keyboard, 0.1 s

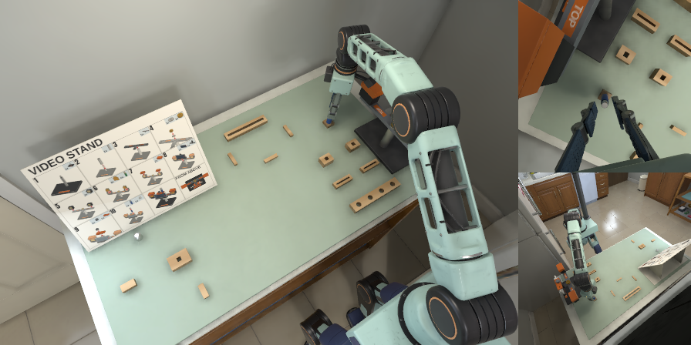R 243 889 715, 0 100 0, -24 0 -97, 36. Base. Camera 987, 0 88 47, 100 0 0

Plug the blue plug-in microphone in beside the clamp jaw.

> f7
